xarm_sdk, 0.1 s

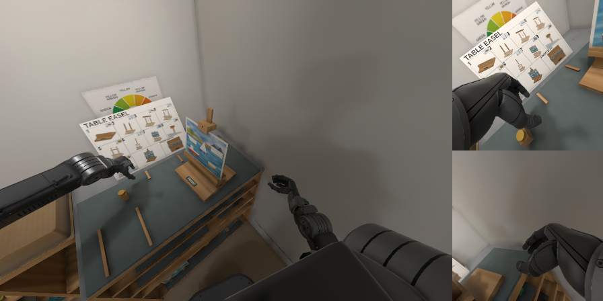R 380 -322 135, 82 48 -31, 51 -86 -1, 24, tips 13 21 104, 17 57 106, 3 58 105, -11 58 102, -23 60 92. L 602 195 160, 5 -19 -98, -100 -7 -4, 26, tips 13 -12 105, 13 -65 105, 5 -37 63, -8 -34 55, -18 -33 51. Base. Head -20 45. Camera 128 -28 649, 66 -25 -71, -35 -94 0
right.set_servo_cartesian([380.1, -321.7, 135.1, -177.8, -71.9, 28.3])
right.set_gripper_position(254)
right.move_thumb(13.1, 21.0, 104.0)
right.move_index(17.5, 57.4, 105.6)
right.move_middle(2.9, 58.0, 105.4)
right.move_ring(-10.9, 58.4, 102.5)
right.move_little(-23.1, 59.6, 91.9)
left.set_servo_cartesian([602.2, 195.4, 159.8, -177.7, -11.2, -86.2])
left.set_gripper_position(277)
left.move_thumb(12.8, -12.3, 104.6)
left.move_index(12.8, -65.5, 105.3)
left.move_middle(5.1, -36.9, 62.5)
left.move_ring(-8.5, -34.3, 55.1)
left.move_little(-18.0, -32.7, 50.6)
base.move(0.0, 0.0, 0.0)
head.move(-20.5, 45.0)

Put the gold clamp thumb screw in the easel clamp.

right.set_servo_cartesian([380.2, -321.9, 135.1, -177.7, -71.9, 28.1])
right.set_gripper_position(258)
right.move_thumb(13.0, 20.8, 104.1)
right.move_index(17.5, 57.3, 105.6)
right.move_middle(3.0, 57.9, 104.7)
right.move_ring(-10.9, 58.5, 102.4)
right.move_little(-23.1, 59.4, 91.6)
left.set_servo_cartesian([601.0, 256.3, 123.0, -179.2, -3.4, -90.0])
left.set_gripper_position(274)
left.move_thumb(12.7, -12.7, 104.6)
left.move_index(12.5, -65.3, 105.4)
left.move_middle(5.8, -36.9, 62.2)
left.move_ring(-8.5, -34.3, 54.4)
left.move_little(-17.7, -32.7, 50.9)
base.move(0.0, -0.2, 0.0)
